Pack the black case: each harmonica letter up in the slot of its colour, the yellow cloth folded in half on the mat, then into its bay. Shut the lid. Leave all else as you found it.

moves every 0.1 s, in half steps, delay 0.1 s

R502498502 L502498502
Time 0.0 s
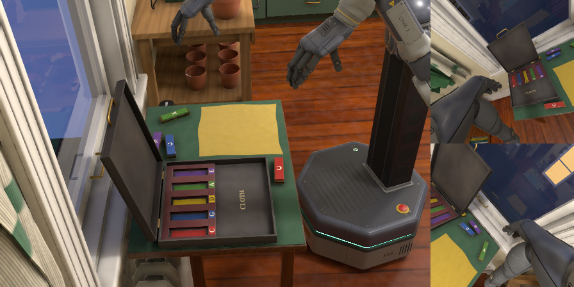C541 R475691589500600500405500469096t515488623i521606624m504606625r487607622l472604602e514679664 L546669502500600500595500531096t515512623i521394624m504394625r487393622l472396602e617679498

hold
Ri501500500r500489501l500498501
Ri502500500m501500500r500458494l502476507
Rm502500500r502436467l506446496
Rm502500500r503448447l507438468
Ri501500500r502475456l504461454
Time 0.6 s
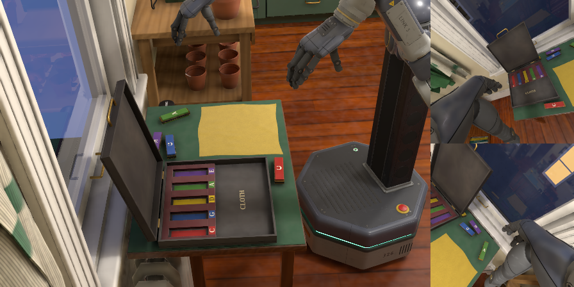C541 R475691589500600500405500469096t515488623i523605624m505606625r488564615l474579609e514679664 L546669502500600500595500531096t515512623i521394624m504394625r487393622l472396602e617679498

Rl502488462
hold
R502500504t500501500i500499500m500499500r500501495l501500494
R515510508500502500500t500509501i500488501m500491500 L501510510e508506499
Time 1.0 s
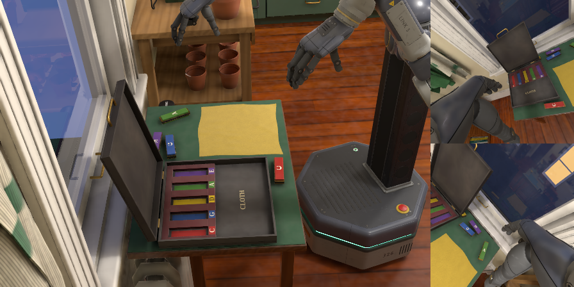C541 R475691589500600500405500469096t515488623i524605624m506606625r490539571l479539562e514679664 L546669502500600500595500531096t515512623i521394624m504394625r487393622l472396602e617679498

R535524514500506500500t500511501i500485501m500488500 L502526518500502500500e520510498
R558540523500512500500t500515501i500487500m500488500 L501544526500506500500e536516498
R577552527500516500500t500513500i500489500m500488500e495532528 L500562532500508500500e546520499
R587558530500516500500t500513500i500488500m500488500e498510538 L502572538500508502500e548520501
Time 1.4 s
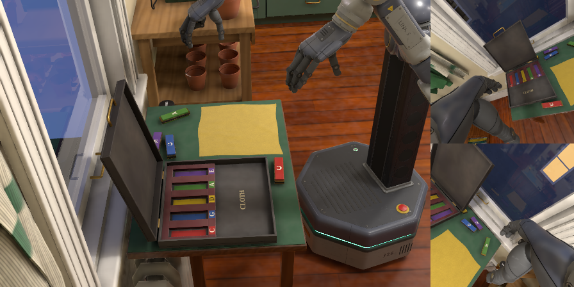C541 R482696591500600500403500474079t515499624i524591625m506595625r490540567l479539560e513683667 L546675505500600500596500529096t515512623i521394624m504394625r487393622l472396602e621680498

R589560530500516500500t500514500i500487500m500488500e499486540 L501576540500508502500e536534502
R589562532500518498500t500512500i500490500m500488500e502470532 L501576540500508500500e518546500
R589562532500518498500t500504500i500495500m500494500e505460523 L499576540500508500500e510550503
R587562530500518498500t500502500i500498500m500495500e507452513 L499576540500508500500
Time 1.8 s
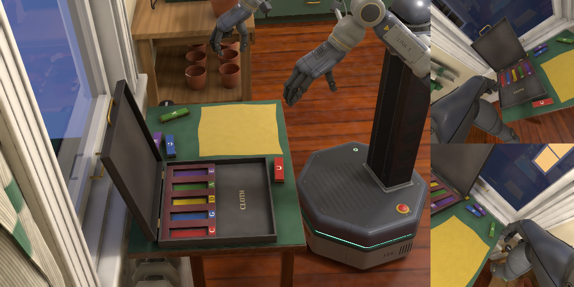C541 R501710597499600500401499486048t515515624i524577625m506581625r490540567l479539560e513681675 L546691513500600500597500523096t515512623i521394624m504394625r487393622l472396602e629688498

R587562530500516498500t500499500m500499500e510446499 L499576540500508500500
R587560530500516498500t501511498i500494499m500494498r500500498l500501499e510452485 L502572538500508502500
R585558530500516500500t500503500i500499500m500498500r500500499l500501500e509458471 L502568536500508502500
R572548526500514500500t500511499i500495500m500494499r500500499l500500499e508472465 L501554530500506500500
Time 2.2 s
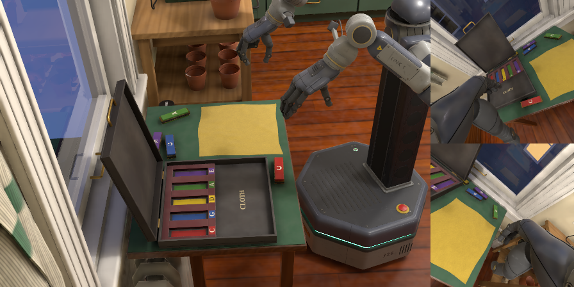C541 R520724604499600500400499499041t515518624i524574625m506576625r490540566l479539559e515671675 L546709522500600500599500517096t515512623i521394624m504394625r487393622l472396602e632699499

R550534520500510498500t499497501i500503501m500501501l500500501e503492472 L500538520
R527518511500506498500i500502500 L501520512500502500500
R509506505r500500501 L501506508
Rt500497500
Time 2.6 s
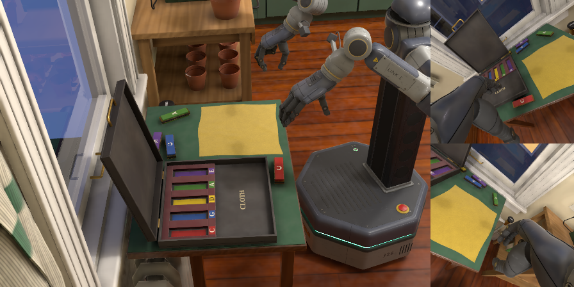C541 R531732607499600500400499507036t515522624i524573626m506573625r490540566l478539559e516667669 L546718526500600500599500513096t515512623i521394624m504394625r487393622l472396602e633706501

hold
hold
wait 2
R504498502 L502496502
hold
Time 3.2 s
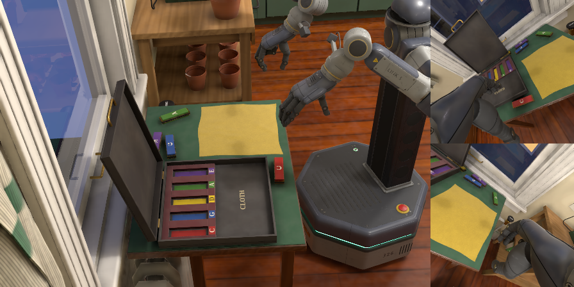C541 R531732607500600500400500507040t515519624i524574625m506574625r490540566l478539560e516668669 L546718526500600500599500513096t515512623i521394624m504394625r487393622l472396602e633706501

hold
hold
B501503500
B505510500
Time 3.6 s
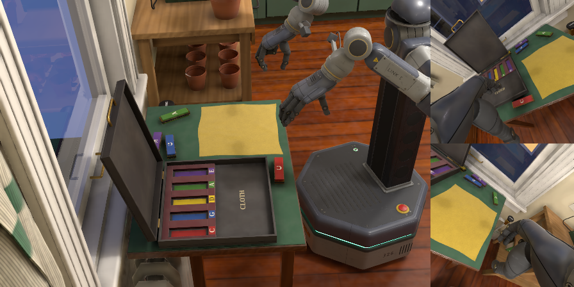C541 R532732607500600500400500507040t515519624i524574625m506574625r490540566l478539560e516667669 L546718526500600500599500513096t515512623i521394624m504394625r487393622l472396602e633706501

B510519501
B516528501
B520537502
B524545502
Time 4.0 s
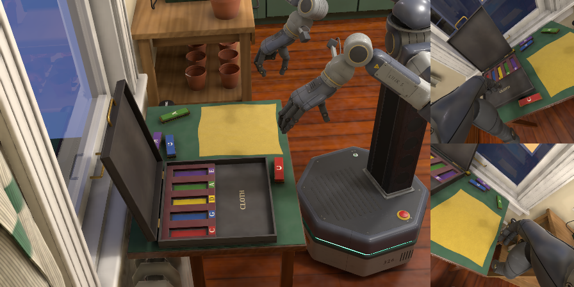C541 R530732597500600500400500507040t515519624i524574625m506574625r490540566l478539560e514668660 L544717516500600500599500513096t515512623i521394624m504394625r487393622l472396602e631706492

B526550502
B529554502
B530557502
B531558502
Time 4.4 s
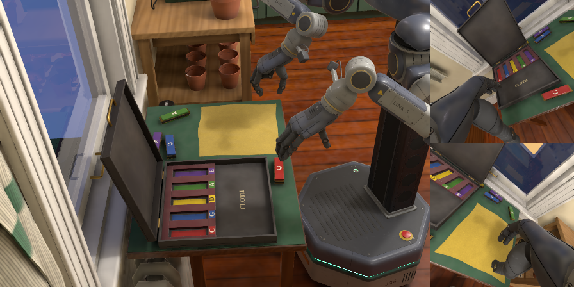C541 R526732571500600500400500506040t515519624i524574625m506574625r490540566l478539560e510668636 L540718490500600500599500514096t515512623i521394624m504394625r487393622l472396602e628706468

B531558502
B530556502
B527552502
B525547502
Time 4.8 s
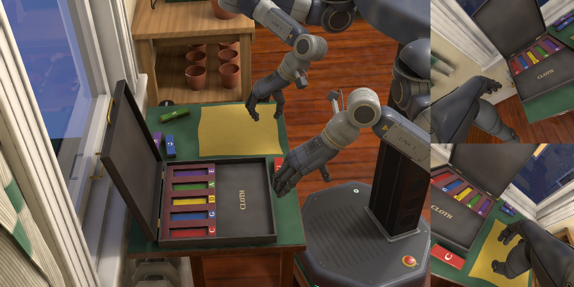C541 R521732542500600500400500505040t515519624i524574625m506574625r490540566l478539560e505667606 L536718461500600500599500515096t515512623i521394624m504394625r487393622l472396602e624706440

B522540502
B518533501
R499500506 B513524501
B508515501
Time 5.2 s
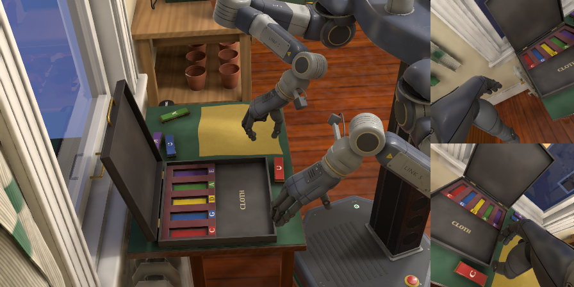C541 R518732523500600500400500505040t515519624i524574625m506574625r490540566l478539560e501667586 L533718442500600500599500515096t515512623i521394624m504394625r487393622l472396602e621705420

B503506500
hold
hold
hold
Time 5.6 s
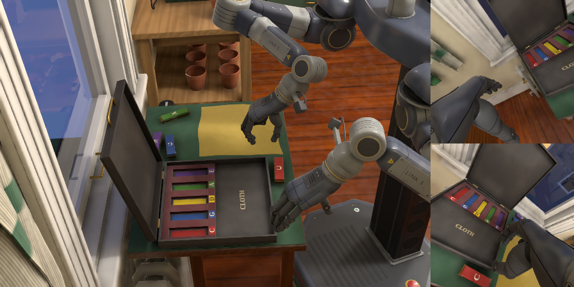C541 R517732521500600500400500505040t515519624i524574625m506574625r490540566l478539560e501667582 L533717440500600500599500515096t515512623i521394624m504394625r487393622l472396602e621705415

hold
hold
hold
hold
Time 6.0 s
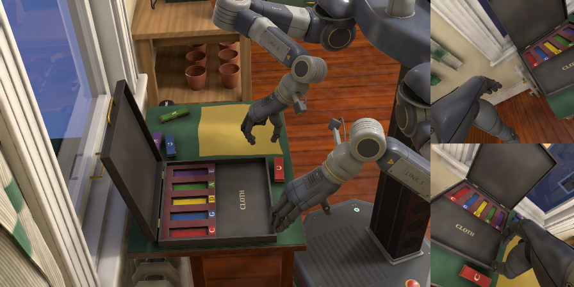C541 R517732520500600500400500505040t515519624i524574625m506574625r490540566l478539560e501668581 L533718439500600500599500515096t515512623i521394624m504394625r487393622l472396602e621706415

R515520508
R531542512e501504476
R542558517e506498462
R546564519e503512456
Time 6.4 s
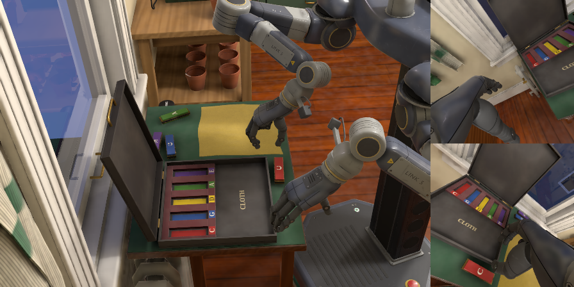C541 R522738522500600500400500505040t515519624i524574625m506574625r490540566l478539560e501669579 L533718439500600500599500515096t515512623i521394624m504394625r487393622l472396602e621706415

R540556517e498528462
R529540513e499526472
R515522508500502500500
hold
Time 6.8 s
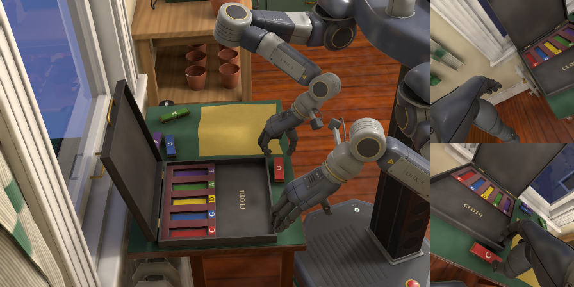C541 R529749524500600500400500505040t515519624i524574625m506574625r490540566l478539560e501673570 L533718439500600500599500515096t515512623i521394624m504394625r487393622l472396602e621706415

hold
hold
R514510502500500504500t500492500i500509500m500508500
R530524501501500510500t500483500i500517500m500517500e519506436
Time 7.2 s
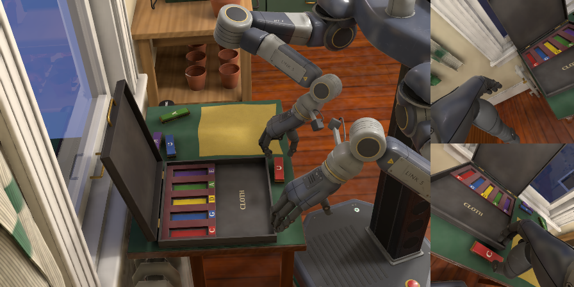C541 R529749524499600500400499506040t515519624i524574625m506574625r490540566l478539560e501673569 L533718439500600500599500515096t515512623i521394624m504394625r487393622l472396602e621706415

R536532500500500514500t500482500i500518500m500518500e532500415
R530532499500500514500i500511500e533510423
R520536500501500508500e520526450
R510540501e509532473
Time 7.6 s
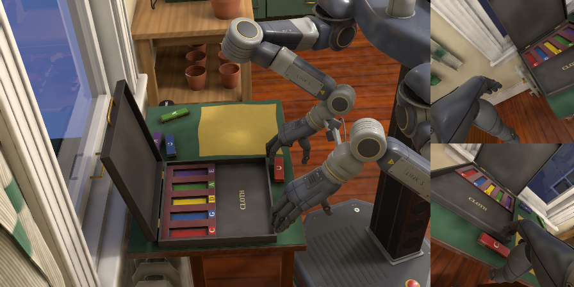C541 R536757524490599501401490506077t515501624i524593625m506593625r490540566l478539560e506675553 L533718439500600500599500515096t515512623i521394624m504394625r487393622l472396602e621706415

R504532502e504520486
R502520502
R510510501
R518504502
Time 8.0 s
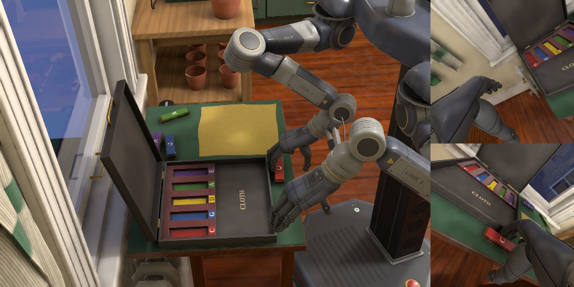C541 R537763524489599501401489506079t515500624i524594625m506594625r490540566l478539560e508680549 L533718439500600500599500515096t515512623i521394624m504394625r487393622l472396602e621705415

R522500500m500498500
R520498502
R510488501
R498476502i500499500
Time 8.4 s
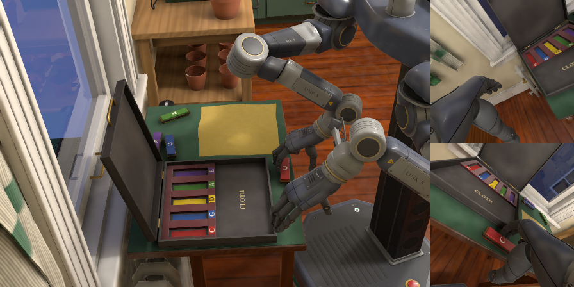C541 R540763524490599501401490506079t515500624i524594625m506593625r490540566l478539560e509682546 L533718439500600500599500515096t515512623i521394624m504394625r487393622l472396602e621705415

R488466503499500494500
R481464504499500488500
R481468504500500486500e477464560
R486474502499500488500e484470549
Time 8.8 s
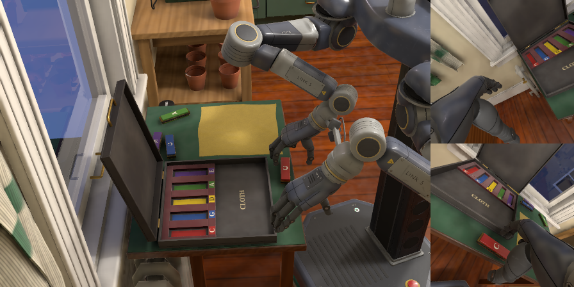C541 R538756524496600500400496506078t515500624i524593625m506593625r490540566l478539560e506677553 L533718439500600500599500515096t515512623i521394624m504394625r487393622l472396602e621705415

R494484503499500494500
R498494502
hold
hold
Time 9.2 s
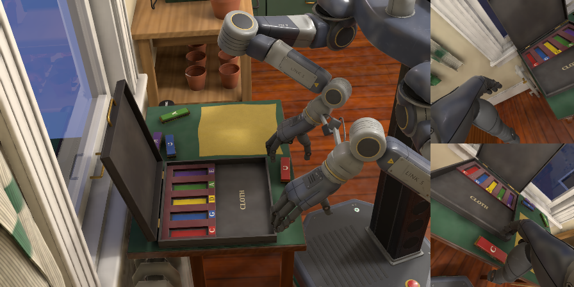C541 R536753524500600500400500506078t515500624i524593625m506593625r490540566l478539560e504673560 L533718439500600500599500515096t515512623i521394624m504394625r487393622l472396602e621706415

R500502502500502500500t500505500i500496500m500496500
R498504504t500512500i500488500m500488500
R498504504t500512500i500488500m500488500
R498502502t500512500i500488500m500488500
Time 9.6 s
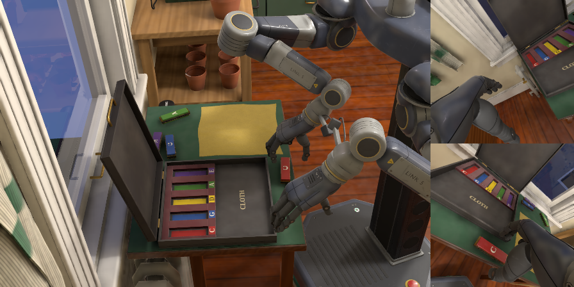C541 R536754524500600500400500506063t515507624i524585625m506586625r490540566l478539560e504674560 L533718439500600500599500515096t515512623i521394624m504394625r487393622l472396602e621706415

R496502502500502500500t500511500i500490500m500490500
R496504502t500509500i500495500m500495500
R498504502t500502500i500496500m500496500
R498502502t500502500i500498500
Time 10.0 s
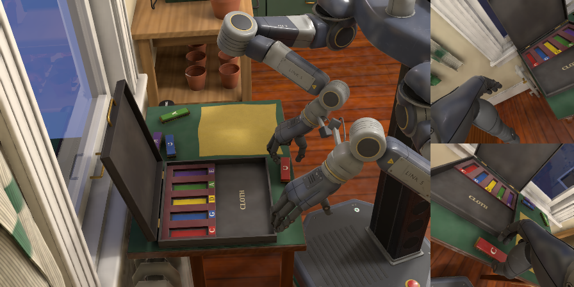C541 R535754524500600500400500507041t515519624i524575625m506575625r490540566l478539560e503674560 L533718439500600500599500515096t515512623i521394624m504394625r487393622l472396602e621705415

R496502504500502500500t501506499i500495499m500495499r500500499l501500499
R498504504t500502500i500499500m500499500l501500500
R498504502t501508499i500496499m500496499l500500499
R498506500t500498500i500502500m500501500l500499500
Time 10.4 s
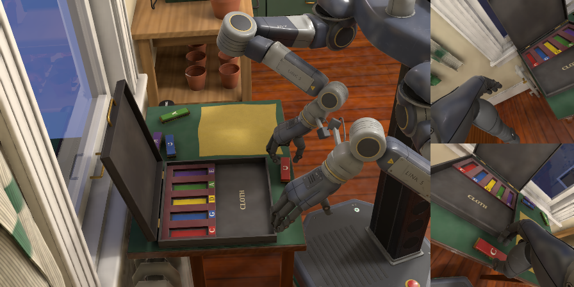C541 R534755524500600500400500508034t515522624i524572625m506572625r490540566l479539559e503675561 L533718439500600500599500515096t515512623i521394624m504394625r487393622l472396602e621705415

R498518502
R500530504r500500501
R500532502
R502528502e503512488
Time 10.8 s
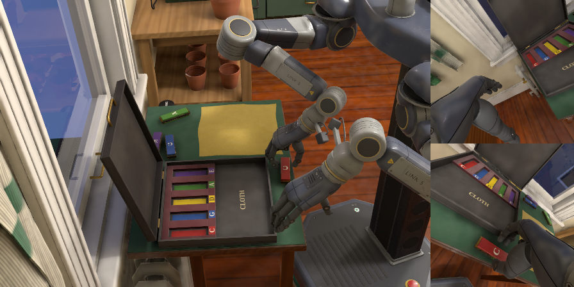C541 R533760524500600500400500508036t515521624i524573625m506572625r490540566l479539559e503677560 L533718439500600500599500515096t515512623i521394624m504394625r487393622l472396602e621706415

R502516502
hold
hold
Rt500504500i500497500m500497500
Ri500496500m500496500
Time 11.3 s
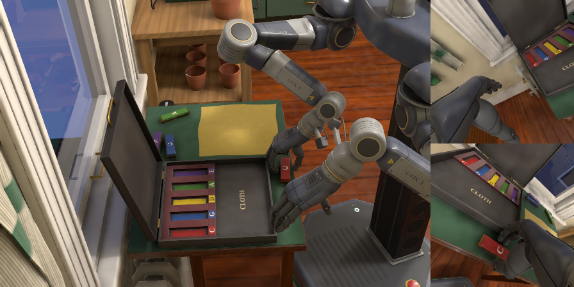C541 R534763524500600500400500508037t515521624i524573625m506572625r490540566l479539559e503679559 L533718439500600500599500515096t515512623i521394624m504394625r487393622l472396602e621706415

Rt500504500
Rt500503500i500496500m500496500
Rt500503500m500496500
Rt500503500i500497500
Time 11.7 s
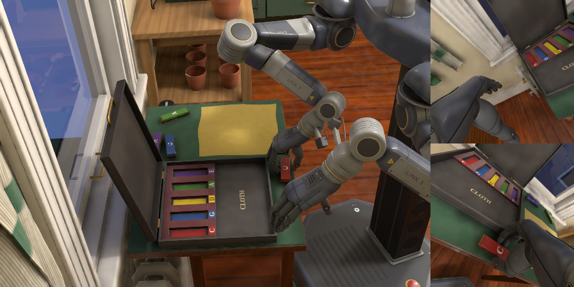C541 R533763524500600500400500508027t515526624i524568625m506567625r490540566l479539559e503679559 L533718439500600500599500515096t515512623i521394624m504394625r487393622l472396602e621706415

Rt500503500i500497500m500496500
Rt500500501i500497500m500501500
Rt500498500i500497500
Rt500502500i500501500m500499500
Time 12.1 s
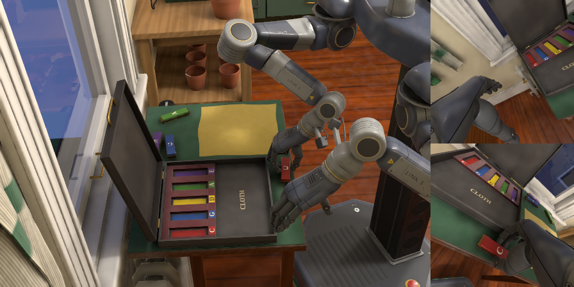C541 R533763524500600500400500508024t515526625i524565625m506566625r490540566l479539559e503679559 L533718439500600500599500515096t515512623i521394624m504394625r487393622l472396602e621706415

Rt500508498i500499499m500496499r500500498l500501499
Rt501514497i499496499m500493498r500500497l501500497
R502494502t501514496i499494498
R502470502i499493499m500493498r500500497l501501497
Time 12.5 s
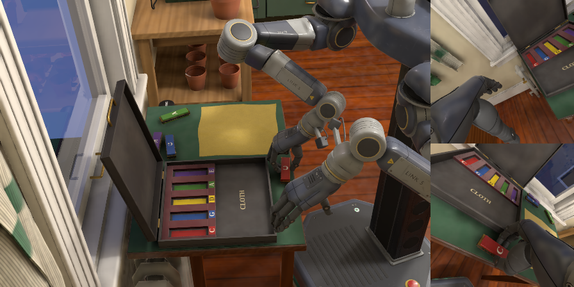C541 R534763524500600500400500508021t515529624i524565625m506565625r490540564l479539558e503679559 L533718439500600500599500515096t515512623i521394624m504394625r487393622l472396602e621706415

R498444500m500492498r500500497l501501497
R487436492498494500500
R476442481498484500500i499493498r500500497l500500498e499452540
R465464472500474500500e499458542
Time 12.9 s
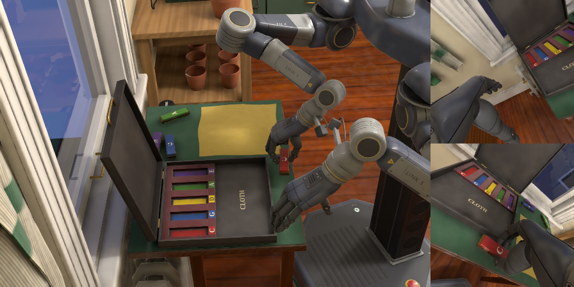C541 R532752522500600500400500505021t515529624i523565625m506564625r490540561l479540555e503673563 L533718439500600500599500515096t515512623i521394624m504394625r487393622l472396602e621706415

R457484467500468500500r500501497l500500498
R454494463500464500500
R450498460500464502500
R450500460498464502500r500501498l500501499e495492540
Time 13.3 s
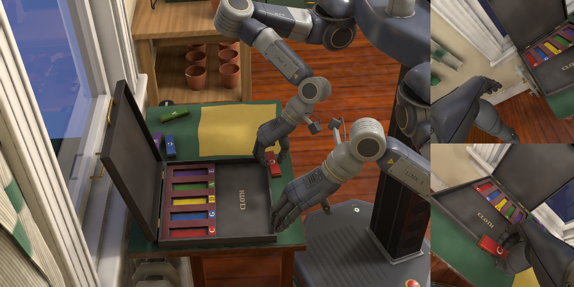C541 R522748514500600500402500480021t515528624i523564625m506564625r490541558l479540553e502667573 L533718439500600500599500515096t515512623i521394624m504394625r487393622l472396602e621706415

R452500462498464500500e497492540
R452498462500464500500e496498538
R450498460498464500500r499501499l500501499e496504532
R450498460498464500500e497504528
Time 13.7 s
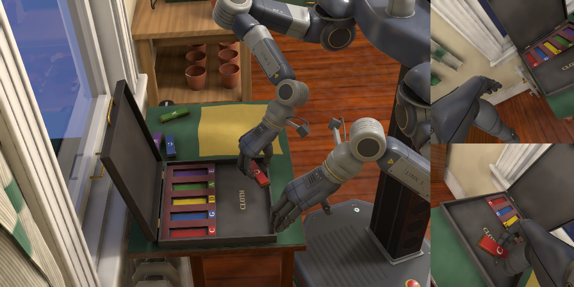C541 R511748505500600500411500455021t515528624i523564625m506564625r490541557l478541552e501666581 L533718439500600500599500515096t515512623i521394624m504394625r487393622l472396602e621706415

R450500462500464500500e498506520
R452500462498464500500e496512518
R452498460498462502500e497510510
R452498460500462502500
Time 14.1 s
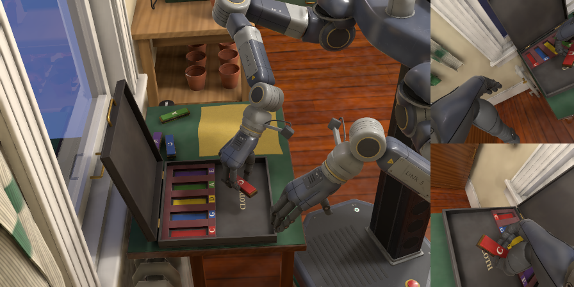C541 R499749496501600500427501432021t515528624i523564625m506564625r490542556l478542551e501667586 L533718439500600500599500515096t515512623i521394624m504394625r487393622l472396602e621706415

R452498460500464500500
R450498460498464500500
R450498462498464500500
R452498462498464502500
